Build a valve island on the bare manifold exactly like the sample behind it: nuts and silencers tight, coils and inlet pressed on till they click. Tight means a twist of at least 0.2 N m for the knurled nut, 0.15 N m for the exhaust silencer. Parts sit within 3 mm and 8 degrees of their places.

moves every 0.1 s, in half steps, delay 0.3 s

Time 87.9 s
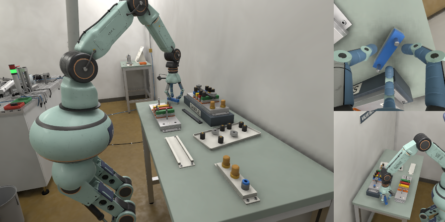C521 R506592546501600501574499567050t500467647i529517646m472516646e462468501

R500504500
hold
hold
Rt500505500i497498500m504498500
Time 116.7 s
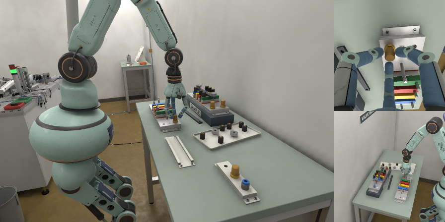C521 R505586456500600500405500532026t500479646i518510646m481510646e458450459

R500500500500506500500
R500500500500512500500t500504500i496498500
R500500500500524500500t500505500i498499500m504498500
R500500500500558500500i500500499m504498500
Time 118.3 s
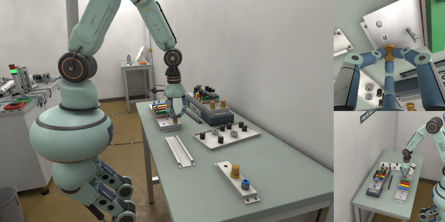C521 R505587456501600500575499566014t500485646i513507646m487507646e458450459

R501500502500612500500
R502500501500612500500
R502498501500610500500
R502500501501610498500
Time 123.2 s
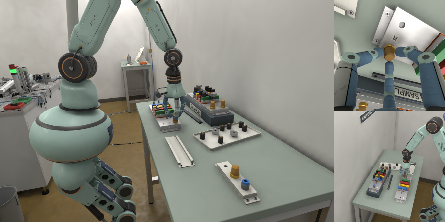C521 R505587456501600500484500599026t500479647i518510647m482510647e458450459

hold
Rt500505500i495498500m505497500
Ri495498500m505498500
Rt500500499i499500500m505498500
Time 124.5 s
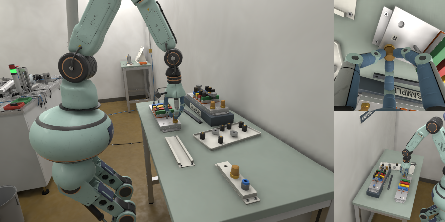C521 R505587456501600500495500600014t500485646i514508646m488507646e458450459

R499500502500610500500t500515493i481489489m517489489
R499500502500610500500t500516491i479488487m519488487
R499500502500610500500t500517491
R499500502500610500500
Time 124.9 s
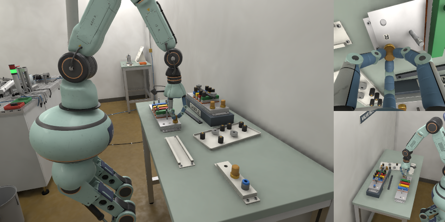C521 R505587456501600500565499576014t500485646i514508646m488507646e458450459

R499498502500608500500m520488486
R499498502500610500500
R501500502501606498500
R501498502501580498500
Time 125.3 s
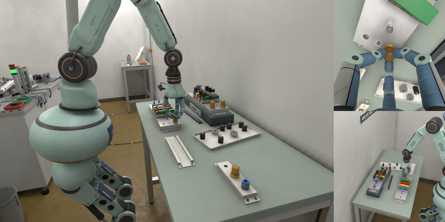C521 R505587456501600500600499504014t500485646i513508646m488506646e458450459

R501498502500554500500
R501500502500542500500
R501498502500538500500
R501498502500538500500
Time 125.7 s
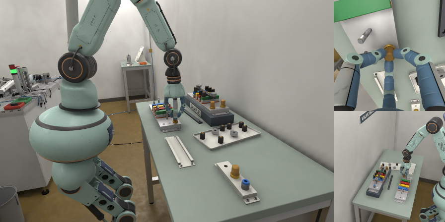C521 R505587456501600500583499445014t500485646i513508646m487506646e458450459

R501500502500538500500i481486487
R501498502501540498500
R502498501501540498500
R504498501500540500500
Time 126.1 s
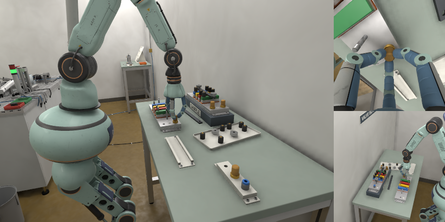C521 R505587456501600500564499423014t500485646i513508646m487507646e458451459

R503498503500538500500
R503498503500538500500
R504498501500538500500
R504498501498540499500
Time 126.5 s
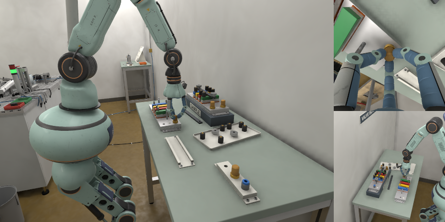C521 R505587456501600500538500407014t500485646i514507646m488507646e458450459

R504498501499538498500i479489487m518486487
R504498501501528498500
R504498501500518500500i478491487m517483487
R504498501500514500500
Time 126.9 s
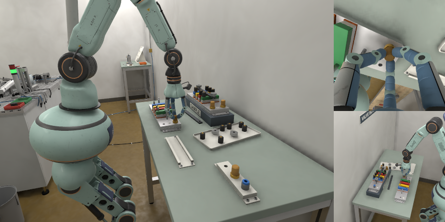C521 R505587456501600499510499400014t500485646i515505646m489509646e458450459

R504498501500514500500i477493486m516481486
R504498501500514500500
R504498501501512498500i476494486
R504498501501512498500i476494487m515480486
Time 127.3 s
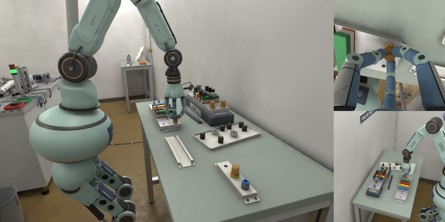C521 R505587456501600500497500400014t500485646i515505646m490510646e458451459

R504498501500512500500
R504498501500512500500i476495487m515479486
R504498501498514499500
R502498501498514499500t501516491i475496487m515478486
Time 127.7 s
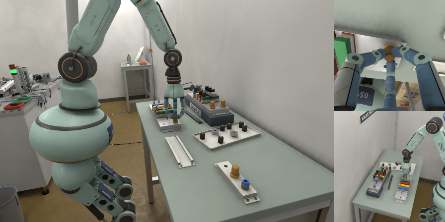C521 R505587456501600500488500401014t500485646i515504646m489510646e458451459

R500500500500498500500
Ri475497487m514478486
hold
Rt501516492i474498487
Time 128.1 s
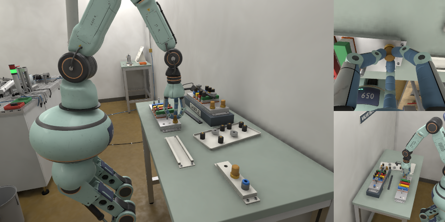C521 R505587456500600499483499402014t500485646i515505646m489509646e458451459

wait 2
R500500500500504500500
hold
Rt501516491i474499486m516479485
R500500500500502500500
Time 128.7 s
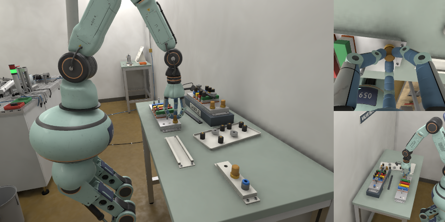C521 R505587456500600499483500401014t500485646i515505646m488507646e458451459

hold
hold
R500498500t501510495i485496492m510488492
Rt500502499i497500499m502498499
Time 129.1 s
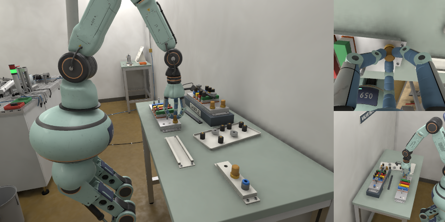C521 R505587456500600499483499401014t500485646i515505646m487506646e458451459

R500496500t500498500i501501500m499501500
R500494500t500496500i503502500m497502500
R500488500t500493500i505504500m493504500
R501480496500500500500t500492500i505506500m493504500
R508466479500488500500t500495500i503505500m495503500
R519454456500474500500
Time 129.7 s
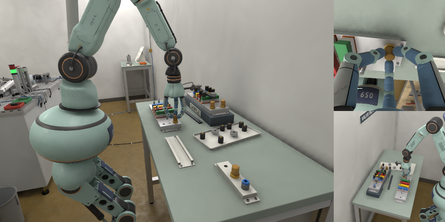C521 R505585456501600499482500402022t500481646i518507646m484509646e457450459

R530456425500464500500
R541464401500456500500
R545474388500454500500
R546482382500452500500
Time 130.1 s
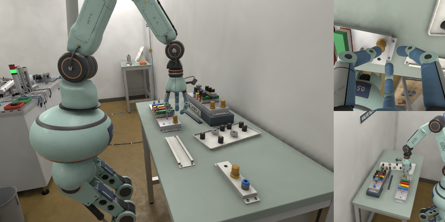C521 R509577446501600500499500400032t500476646i521512646m479512646e453447456

R546490382498452501500
R548494383498452499500
R548498383498452499500
R548500385498452499500
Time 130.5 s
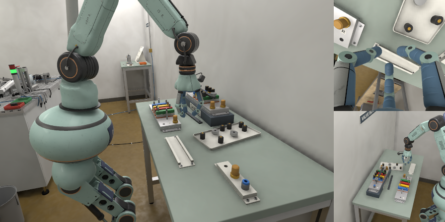C521 R519572421501600500534500406032t500476646i521512646m479512646e458451446

R548504385500452500500
R546510384500452500500
R546516382498452499500
R547522387499454498500
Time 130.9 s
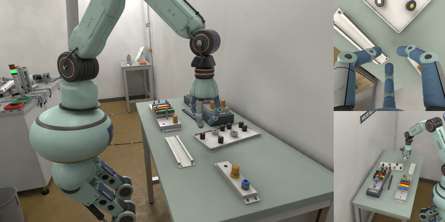C521 R529572396500600500565500424032t500476646i521512646m479512646e467461433

R542530398499458498500
R535536412498462499500
R524536445498472499500
R512534472499480498500
